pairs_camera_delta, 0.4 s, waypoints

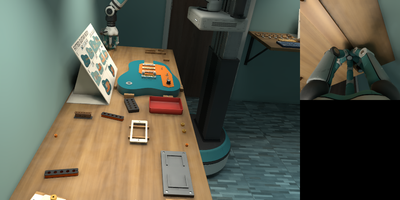R -280 -380 1816, -8 87 49, -4 -49 87, 14, tips 0 -14 146, 12 -4 146, 8 12 147, -9 13 146, -15 -5 146. Base. Camera 600, 7 -87 -49

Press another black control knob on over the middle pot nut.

position x=+2 y=-19 z=-12 rotation rx=+0.0 ry=-0.1 rz=+0.2 grip=-14 thumb thumb_x=+0 thumb_y=+13 thumb_z=-7 index index_x=-16 index_y=+5 index_z=-11 middle middle_x=-10 middle_y=-15 middle_z=-11 ring ring_x=+10 ring_y=-14 ring_z=-10 little little_x=+18 little_y=+6 little_z=-11 | base forward=+0 left=+0 turn_left=+0.0
